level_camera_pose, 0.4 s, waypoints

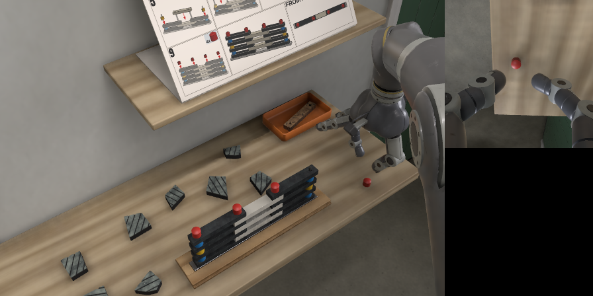R 281 741 676, -1 100 1, -55 -1 84, 30, tips 0 -28 176, 30 125 157, 0 25 178, -30 125 157. Base. Camera 847, -4 72 70, 100 6 0
R570685419499600501445499584030t500500500i500500500m500500500r500500500 B500500500

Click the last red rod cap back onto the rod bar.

R574699421499600502445498584029i500500501
